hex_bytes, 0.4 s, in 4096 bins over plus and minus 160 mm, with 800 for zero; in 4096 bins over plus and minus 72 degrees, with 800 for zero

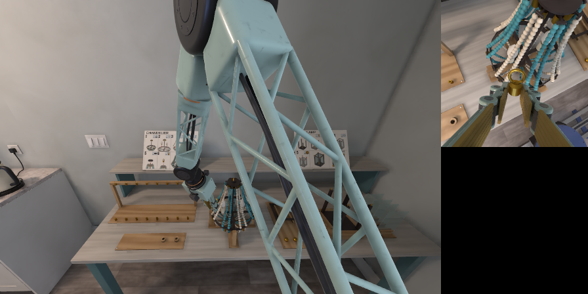R -44 625 584, 25 93 28, 85 -7 -53, 25. Base. Camera 907, 0 42 91, 100 0 0

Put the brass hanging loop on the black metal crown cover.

BD699062882E9F9800E37800800800
